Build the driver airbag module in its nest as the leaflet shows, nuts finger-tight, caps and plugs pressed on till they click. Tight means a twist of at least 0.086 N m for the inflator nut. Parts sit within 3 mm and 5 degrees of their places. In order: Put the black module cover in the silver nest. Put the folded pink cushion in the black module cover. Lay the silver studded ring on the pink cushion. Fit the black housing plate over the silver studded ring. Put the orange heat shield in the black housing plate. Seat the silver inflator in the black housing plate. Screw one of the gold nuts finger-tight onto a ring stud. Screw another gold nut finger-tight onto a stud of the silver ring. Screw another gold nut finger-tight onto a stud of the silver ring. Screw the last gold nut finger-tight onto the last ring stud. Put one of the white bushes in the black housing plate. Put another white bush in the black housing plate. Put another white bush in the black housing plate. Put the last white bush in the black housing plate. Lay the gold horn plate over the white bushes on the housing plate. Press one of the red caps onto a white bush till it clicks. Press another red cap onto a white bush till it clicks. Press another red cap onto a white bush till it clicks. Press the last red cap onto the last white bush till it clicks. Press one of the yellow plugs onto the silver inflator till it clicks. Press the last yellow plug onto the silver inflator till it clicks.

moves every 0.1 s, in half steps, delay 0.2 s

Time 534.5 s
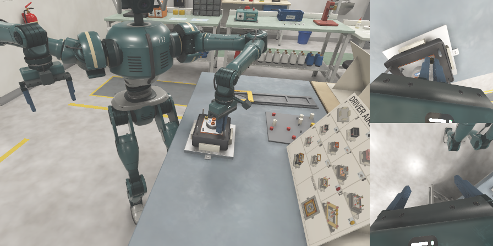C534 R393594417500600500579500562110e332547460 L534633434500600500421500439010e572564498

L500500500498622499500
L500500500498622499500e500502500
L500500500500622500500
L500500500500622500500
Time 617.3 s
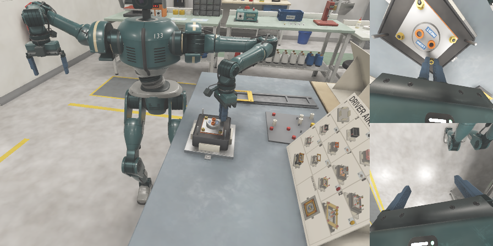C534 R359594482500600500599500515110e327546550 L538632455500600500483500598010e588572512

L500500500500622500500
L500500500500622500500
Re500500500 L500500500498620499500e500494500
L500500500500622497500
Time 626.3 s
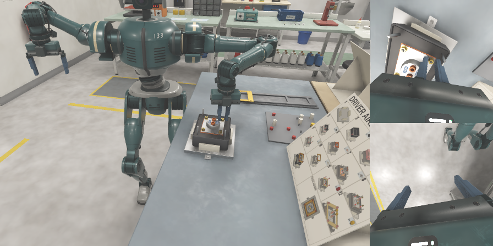C534 R359594482500600500599500515110e328546550 L539633455500600500599500511018e588572512

L500500500500380500500
L500500500499378502500
L500500500499378502500
L500500500500380503500
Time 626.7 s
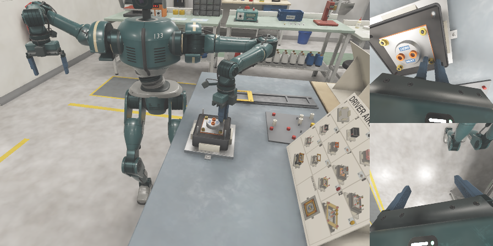C534 R359594482500600500599500515110e328546550 L538633455501600500564500577018e588572512

L500500500500378503500e497496500
Re497506498 L500500500500378500500
L500500500500378500500
L500500500499380502500
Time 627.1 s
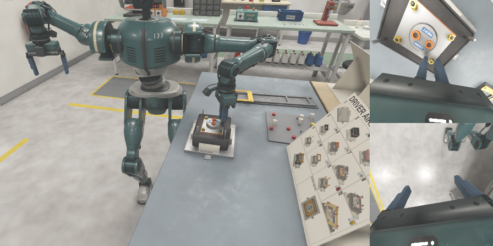C534 R359594482500600500599500515110e328545550 L539633455500600500471500596018e588572512

L500500500499380502500
L500500500500378500500e500494500
L500500500500378500500
L500500500499380502500
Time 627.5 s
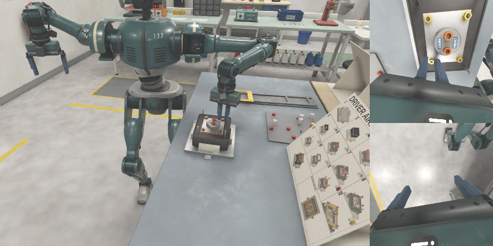C534 R359594482500600500599500515110e327546550 L539633455500600500408500539018e588572512

L500502500500378503500
L500500500502378501500
L500498500500380500500
L500498500500378500500
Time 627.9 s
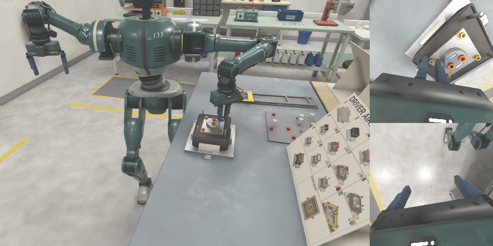C534 R359594482500600500599500515110e327546550 L539633455500600500411500455018e588572512

L500500500500380500500
L500502500500386500500
L500500500500426500500
Re502500501 Le500492500
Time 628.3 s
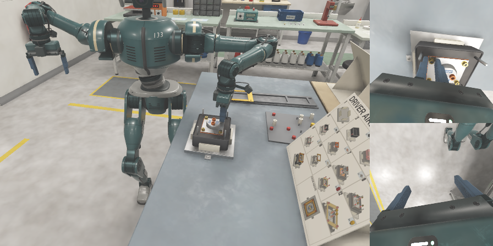C534 R359594482500600500599500515110e327546550 L539633455500600500477500403018e588572512

L500500500500496500500
hold
hold
hold
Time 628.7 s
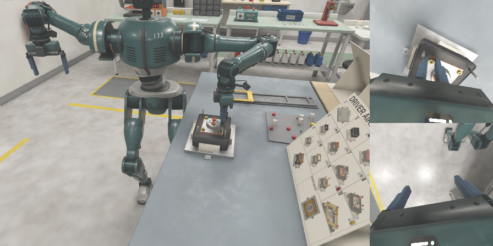C534 R359594482500600500599500515110e327546550 L539633455500600500499500400018e588571512

L500500500499500502482
hold
L500500500500500500500
hold
L500500500500508500500
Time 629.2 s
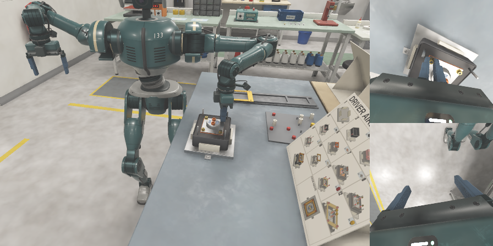C534 R359594482500600500599500515110e327546550 L539633455500600500499500400010e588571512

L500500500500548500500
L500500500500592500500
L500500500501616498500
L500500500501620498500
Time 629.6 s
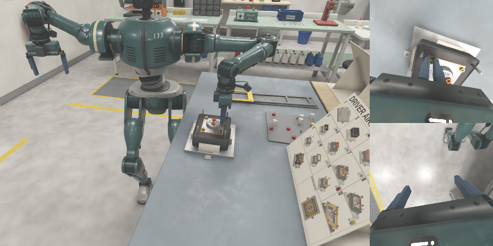C534 R359594482500600500599500515110e327546550 L539633455500600500476500403010e588571512

L500500500500620500500
L500500500500620500500
L500500500498620499500
L500500500498620499500
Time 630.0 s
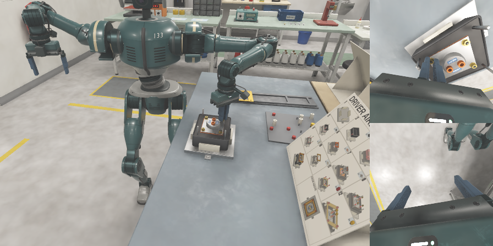C534 R359594482500600500599500515110e327546550 L539633455500600500416500446010e588572512

Re502500501 L500500500500620500500e500494500
L500500500501622498500
L500500500500620497500
L500500500498622499500
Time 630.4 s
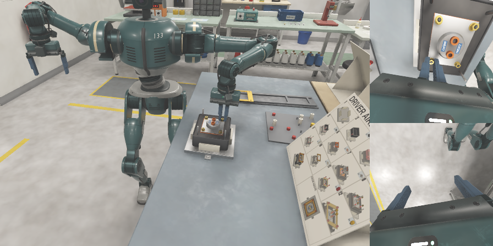C534 R359594482500600500599500515110e327546550 L539633455500600500408500538010e588572512

L500500500500622500500
L500500500501620498500
L500500500501620498500
L500500500498622499500
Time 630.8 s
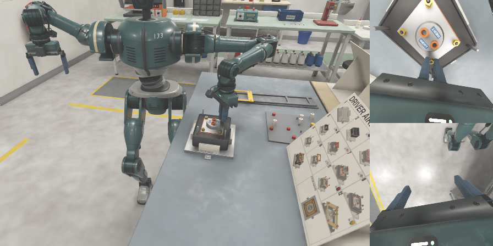C534 R359594482500600500599500515110e328546550 L538633455500600500470500595010e588572512

L500500500500620500500e499496502
Re497506498 L500500500500620500500
L500500500501620498500
L500500500500612497500
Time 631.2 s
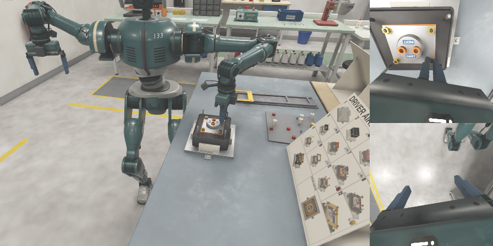C534 R359594482500600500599500515110e328545550 L538633455500600500553500585010e588572512

L500500500498574499500
L500500500500530500500
hold
hold
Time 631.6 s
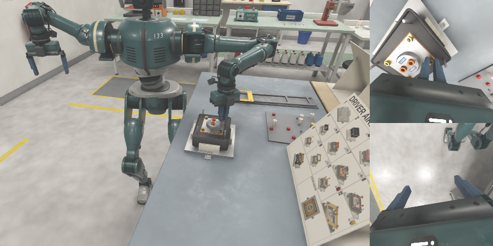C534 R359594482500600500599500515110e327546550 L539633455500600500593500537010e588572512

L500500500500502500510
L500500500500502500507
hold
hold
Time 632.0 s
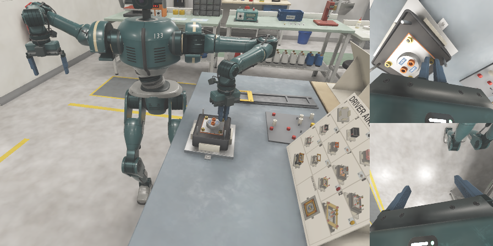C534 R359594482500600500599500515110e327546550 L539633455500600500594500535016e588572512

hold
hold
L500482500500500500504
L502460501500498500500
L511440505500492500500
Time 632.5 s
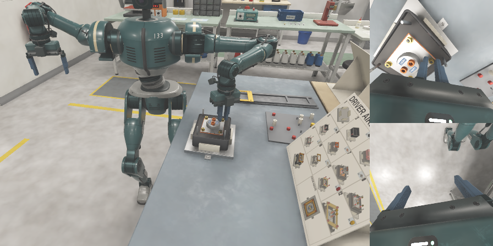C534 R359594482500600500599500515110e327546550 L539633455500600500594500535017e588572512

L526436508500482500500
L555456516500462500500
L582486523500444500500
L606508530500428500500e505526587
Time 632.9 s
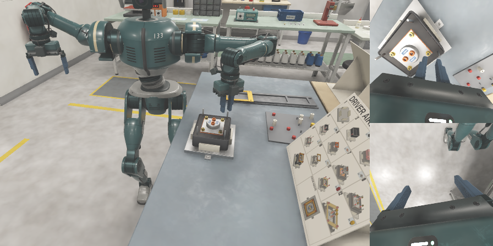C534 R359594482500600500599500515110e327546550 L542621456500600500590500543021e588571514

L621514533500416500500e500534590
L628516536500410500500e494538581
L628516536500410500500e492528570
L627518535500412500500e491520562
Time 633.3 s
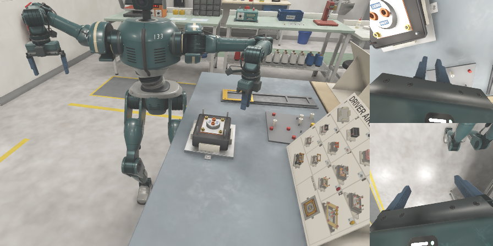C534 R359594482500600500599500515110e327547550 L565622463500600500555500584021e590576531

L628518536500410500500e491516545
L628516536500410500500e493510531
L628516536500410500500e495504521
L627516535500412500500e498502510
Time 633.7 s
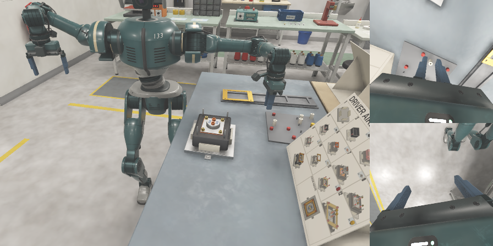C534 R359594482500600500599500515110e327547550 L591626470499600500493500600021e588581544

L630516535501412498500e501502496
L628516533501412498500e503498485
L626516532500412500500e507492473
L622516532500414500500e508490461
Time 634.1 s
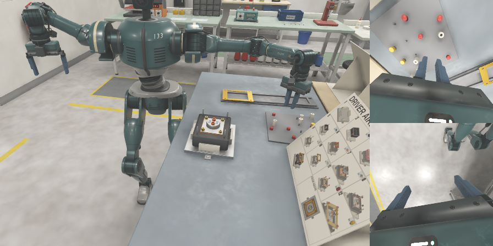C534 R359594482500600500599500515110e327547550 L618629478499600500435499576021e587582546

L613516528501422498500
L593518521500436497500
L568522514500452497500
L540524506500474497500
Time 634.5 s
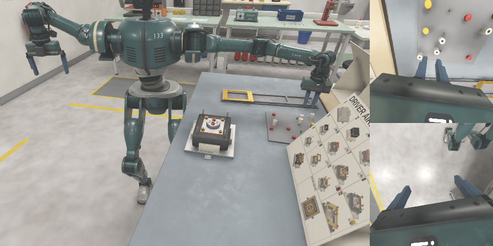C534 R359594482500600500599500515110e327546550 L642632485499600500403499526021e589580539

L517524500501490498500
L506516499
hold
hold
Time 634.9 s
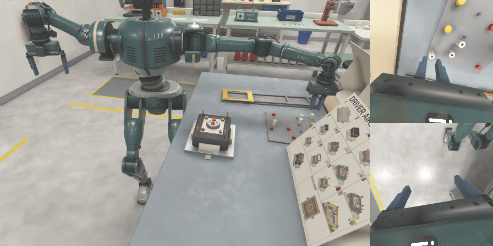C534 R359594482500600500599500515110e327546550 L650637487499600500400499508021e590577531

hold
hold
L498510499498500499504
L497520498
L497528498
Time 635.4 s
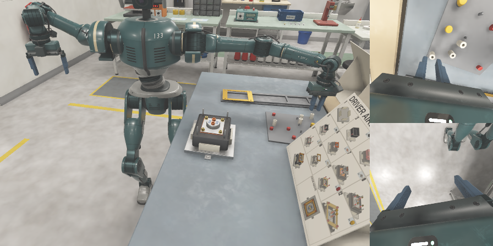C534 R359594482500600500599500515110e327546550 L650638486500600500400500509023e590577531

L498530496
L500526497
L501518498
hold
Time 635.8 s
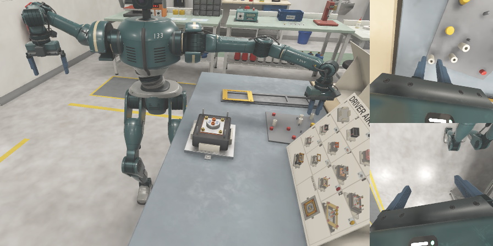C534 R359594482500600500599500515110e327546550 L649643486500600500400500509025e590577531

L500502500
hold
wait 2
L500500500500500500474
hold
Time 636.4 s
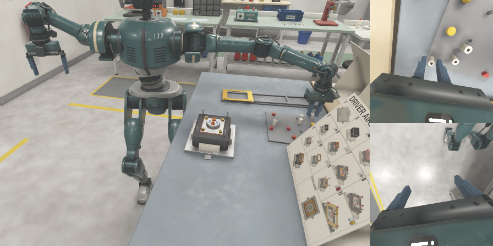C534 R359594482500600500599500515110e327546550 L649645486500600500400500509025e590577530

hold
hold
hold
hold
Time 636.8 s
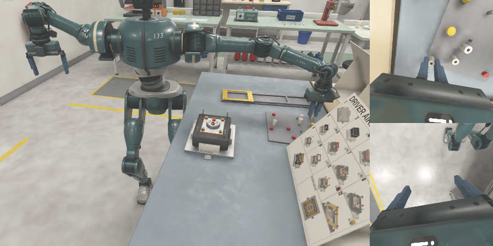C534 R359594482500600500599500515110e327546550 L649645486500600500400500509015e590577530

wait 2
L500482500
L497462500
L488442499
L475434497502500501500
L449444493e496516541
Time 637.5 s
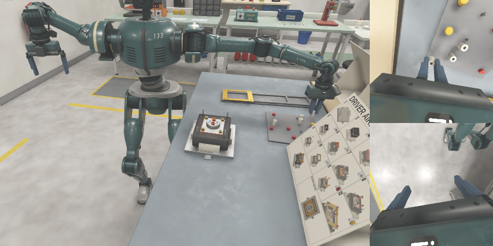C534 R359594482500600500599500515110e327546550 L649640486500600500400500509015e590577532

L422466489e490522556
L395476485e489528558
L378480483
L370482480500500500500
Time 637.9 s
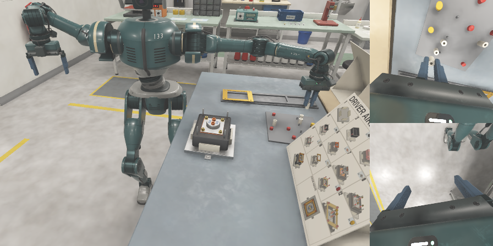C534 R359594482500600500599500515110e327547550 L636630484500600500400500509015e589580540

L367484480e491510530
L368484479e494512515
L367482478e498498506
L368482479e502484497
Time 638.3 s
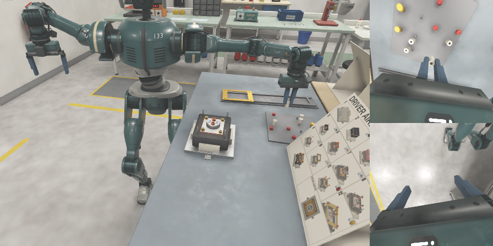C534 R359594482500600500599500515110e327547550 L610626480501600500400501509015e586583550

L364484478e506484485
L364484478e509488470
L366484479e511490456
L366484479
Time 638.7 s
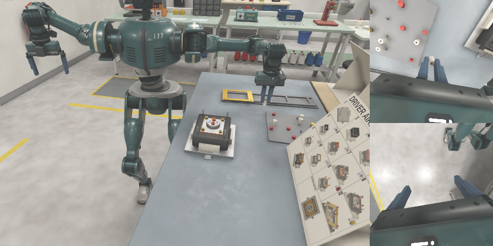C534 R359594482500600500599500515110e327546550 L586622476501600499400501509015e586582550

L371484478
L383486482
L401488484
L429492490
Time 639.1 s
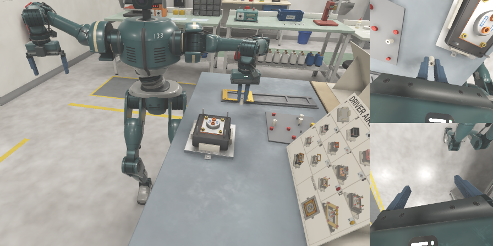C534 R359594482500600500599500515110e327547550 L556618471501600499400501509015e589579539

L456496493
L480500498
L493500500
hold
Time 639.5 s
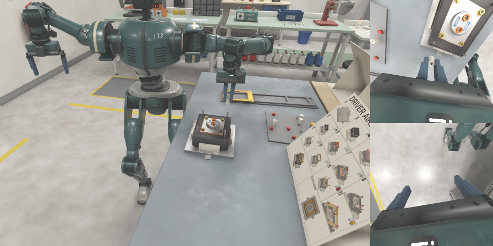C534 R359594482500600500599500515110e327547550 L544616469500600500400500509015e590574528

hold
B500500501
B503498508
B507496520
B512494536
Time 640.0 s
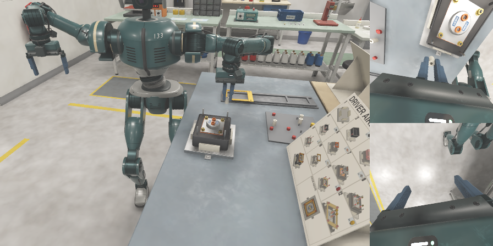C534 R359594482500600500599500515110e327547550 L543616469500600500400500509015e590574527

B516492550
B519489561
B522488568
B524487573
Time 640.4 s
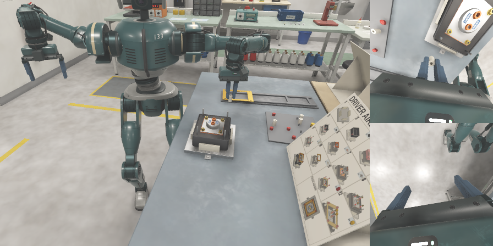C534 R363594466500600500596500527110e325547534 L548616474500600500400500497015e588574535

B524488575
B523488574
B522489569
B519490560
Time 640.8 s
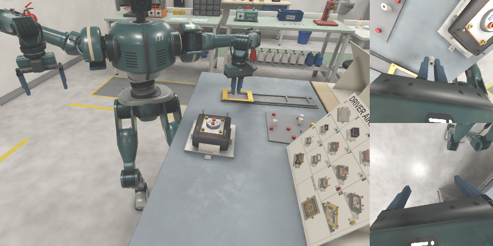C534 R374594442500600500590500544110e324547497 L555616484500600500402500479015e582574553

B516491550
B511493536
B507496521
hold
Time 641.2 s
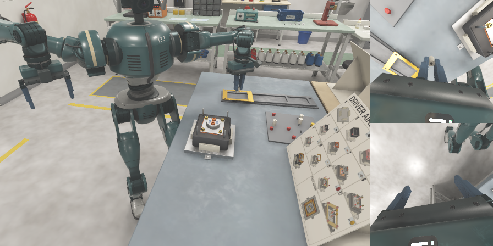C534 R391594419500600500580500561110e330547466 L559617495500600500408500460015e573574568

hold
hold
hold
hold
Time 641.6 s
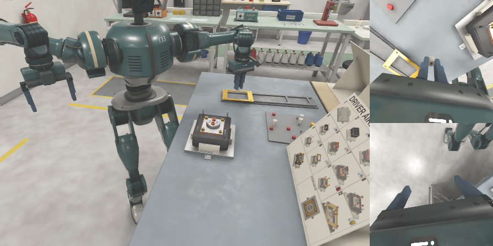C534 R393594417500600500578500562110e332547460 L560616497500600500409500458015e571574570

L485500490500502500500
L467498474
L438496452500506500500
L415494433500508500500
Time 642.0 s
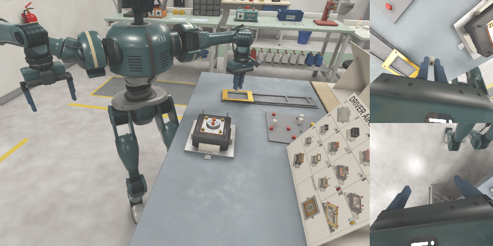C534 R393594417500600500578500562110e332547460 L558616496500600500409500459015e572574570

L400494423500508500500
L394494421499508502500e523454355
L397494423499510502500
L404494428499508502500
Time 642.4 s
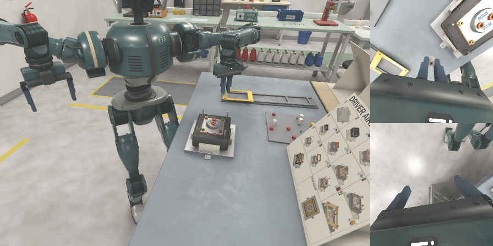C534 R393594417500600500578500562110e332547460 L540615482501600500407501463015e579568549

L422500441499506502500
L440508453499506502500
L465518473
L485522487
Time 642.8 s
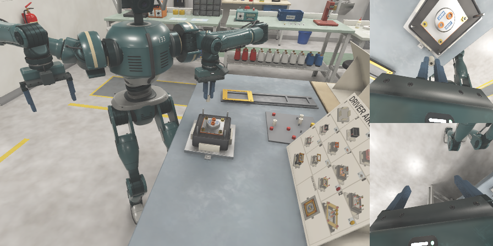C534 R393594417500600500578500562110e332547460 L522615468501600500405501469015e579560520

L498516496
hold
hold
hold
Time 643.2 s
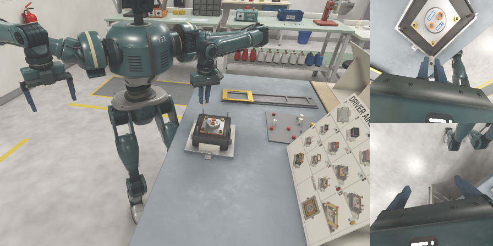C534 R393594417500600500578500562110e332547460 L519618466500600500405500470015e577561513

hold
L500506500
L500514497
L500518497
L498516499
L500512500
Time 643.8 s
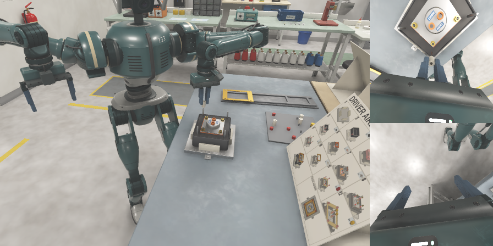C534 R393594417500600500578500562110e332547460 L519620466500600500405500470015e577561513

L500510500
hold
hold
hold
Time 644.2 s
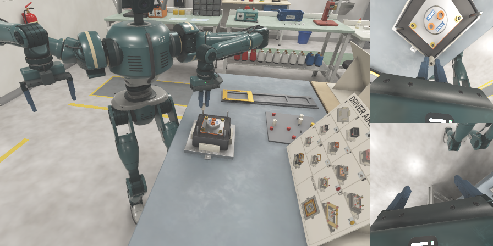C534 R393594417500600500578500562110e332547460 L519623466500600500405500470015e577563513

L500510500
L500522500e500504497
L500532500e503506500
L500532500
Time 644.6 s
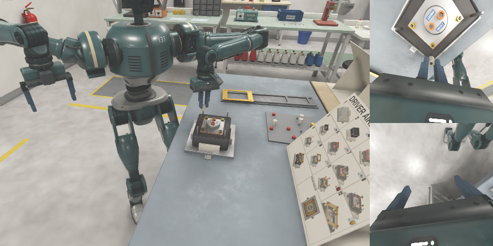C534 R393594417500600500578500562110e332547460 L519624466500600500405500470015e577563513

L497528500
L497518498
L497508500
hold
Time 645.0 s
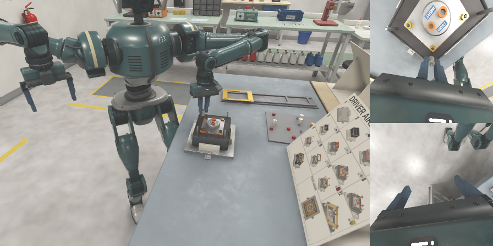C534 R393594417500600500578500562110e332547460 L519630466500600500405500470015e577565512

hold
L500500500500500500510
hold
hold
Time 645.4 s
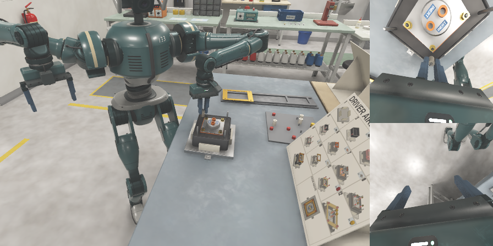C534 R393594417500600500578500562110e332547460 L519631466500600500405500470015e577566511

hold
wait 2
L500482500
L502462501
L518446503500492500500
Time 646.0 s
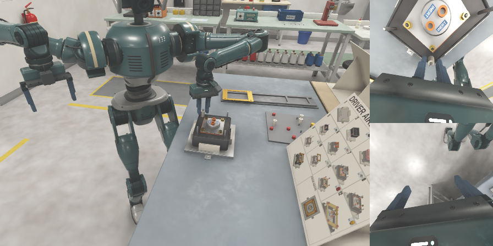C534 R393594417500600500578500562110e332547460 L519631466500600500405500470025e577566511

L540446506500484500500
L568468511499472502500
L592496515502460501500
L615510517502450501500
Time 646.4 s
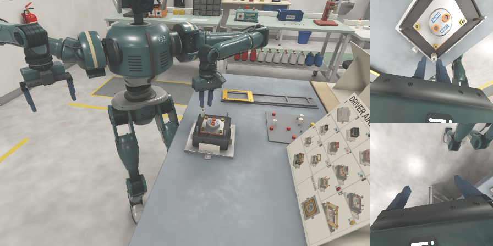C534 R393594417500600500578500562110e332547460 L522621466500600500407500464025e578562516

L628514519500448500500
L630516520500446500500
L630516520501446498500e495514570
L631516518501446498500e493508556
